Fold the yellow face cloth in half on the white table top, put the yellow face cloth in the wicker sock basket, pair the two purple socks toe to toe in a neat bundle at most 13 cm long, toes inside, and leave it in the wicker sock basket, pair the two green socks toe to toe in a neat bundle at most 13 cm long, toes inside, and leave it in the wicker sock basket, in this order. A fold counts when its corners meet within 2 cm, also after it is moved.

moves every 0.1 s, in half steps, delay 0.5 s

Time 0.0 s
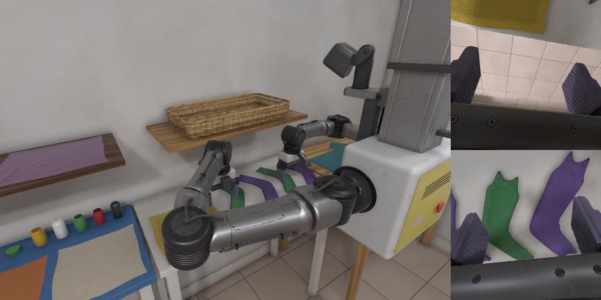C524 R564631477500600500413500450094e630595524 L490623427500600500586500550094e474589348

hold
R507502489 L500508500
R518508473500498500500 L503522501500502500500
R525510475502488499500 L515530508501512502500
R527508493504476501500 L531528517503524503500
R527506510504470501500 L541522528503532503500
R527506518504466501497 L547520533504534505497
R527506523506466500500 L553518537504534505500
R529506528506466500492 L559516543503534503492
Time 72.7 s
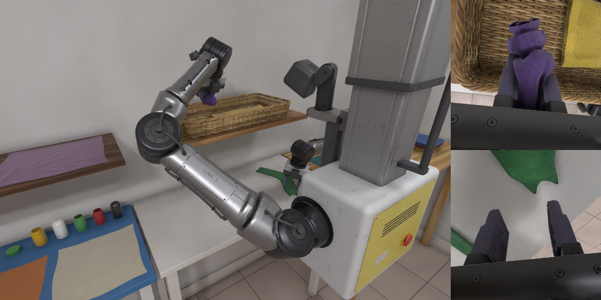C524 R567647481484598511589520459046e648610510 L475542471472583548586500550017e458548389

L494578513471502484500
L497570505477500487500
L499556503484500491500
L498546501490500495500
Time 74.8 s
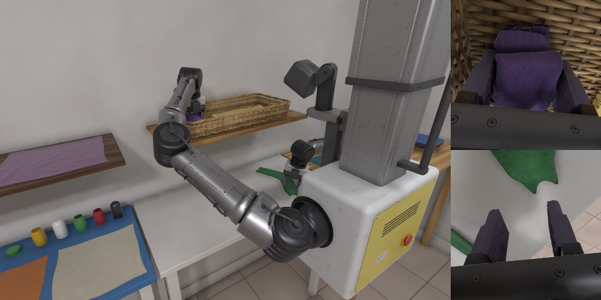C524 R567647481484598511589519459046e648610510 L463570486491599515587500550069e459560405

L506420487524500502500e502466470
L511406482530500502500
L519410468535502503500
L530430450534502501500
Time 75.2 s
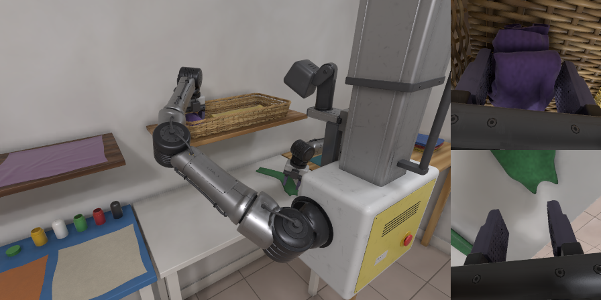C524 R567647481484598511589519459046e648610510 L463568486491598517587499550070e459559405

L540456430531502498500
L546476419528502497500e460510414
L543488426522502497500e468512424
L533492442516502497500e480510446
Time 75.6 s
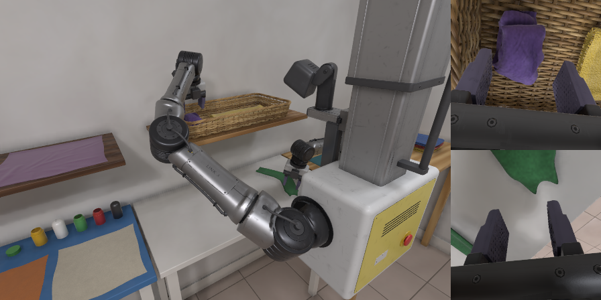C524 R567647481484598511589520459046e648610510 L465550481489592538587490548070e458553397

L519496468508502497500
hold
hold
L501502502500500500500
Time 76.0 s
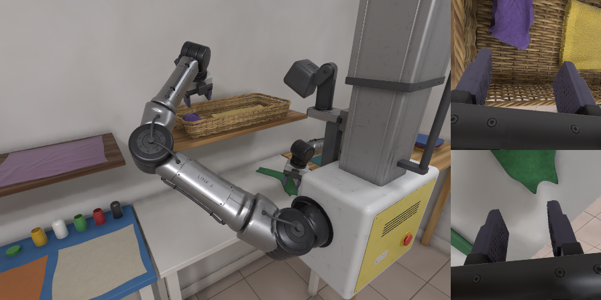C524 R567647480484598511589520459046e648610510 L474543466491582556587480544070e451554380

L500502500
hold
hold
Le495516516
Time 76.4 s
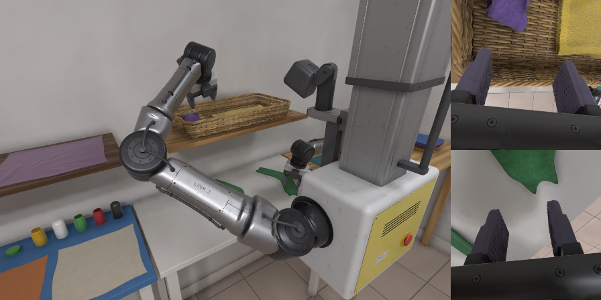C524 R567647481484598511589519459046e648610510 L476543462492580559588477543070e449555377

Le493530534
Le491538541
Le494538544
Le496538546
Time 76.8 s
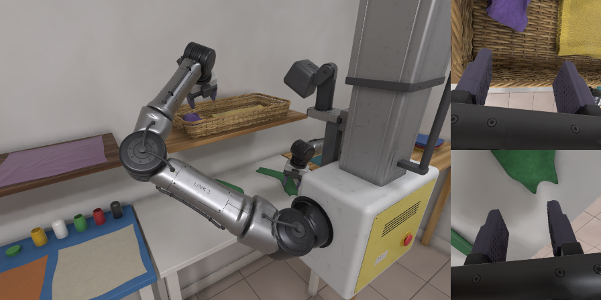C524 R567647481484598511589519459046e648610510 L476543462492580559588477543070e449555377

Le501536546
Le503536547
Le507536551
Le506532544
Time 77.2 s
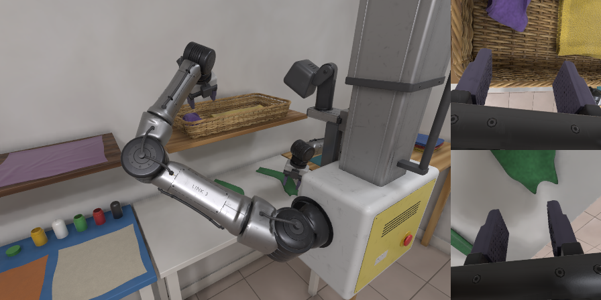C524 R567647481484598511589520459046e648610510 L476543462492580559588477543070e448562385

hold
hold
hold
R496502512 L522500490503504501496e497498491
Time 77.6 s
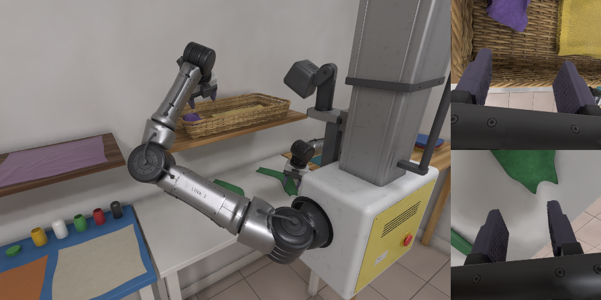C524 R567647480484598511589519459046e648610510 L476543462492580559588477543070e448570395

R491502528499502498500 L547502482508506504488e495488479
R486502541497504497500 L573502471510510505500e494474464
R481504551496504495500 L589502464513512506480e497458453
R479504556496504495500 L598504459513514508500e503452453
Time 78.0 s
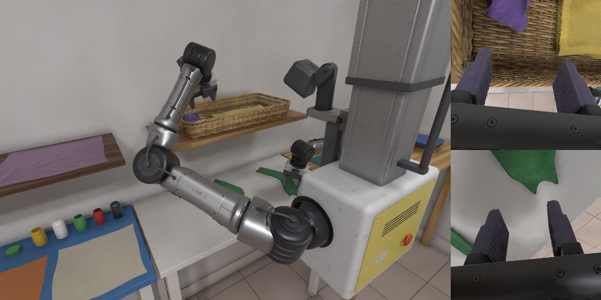C524 R567647480484598511589519459046e648610510 L476543462492580559588477543070e449572398

R479504556497504497500 L596508459511516507485e507462470
R479504558497504497500 L587518464509518508500
R479502558499504496500 L573532471507522508500
R481504557499506496500 L550552479504526511500
